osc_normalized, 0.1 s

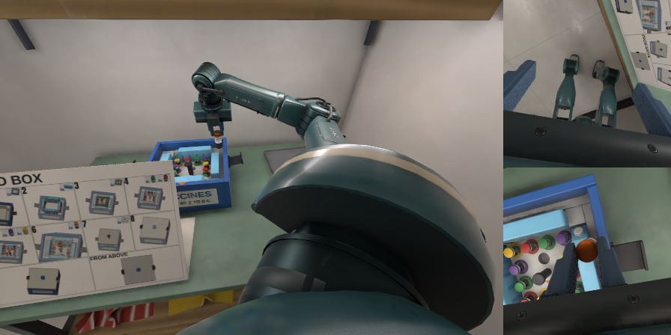R 487 -526 1005, 23 -31 -92, -80 -60 1, 23. L 470 103 1190, 0 0 -100, 0 -100 0, 110. Base. Head -59 38. Camera 74 -74 1309, 41 -68 -61, -86 -51 0

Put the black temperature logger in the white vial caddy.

[0.110, 0.102, 0.000, 0.002, 0.004, 0.021, 0.76, 0.000, 0.000, 0.000, 0.000, 0.000, 0.000, -1.00, 0.000, 0.000, 0.000, 0.000, 0.000]
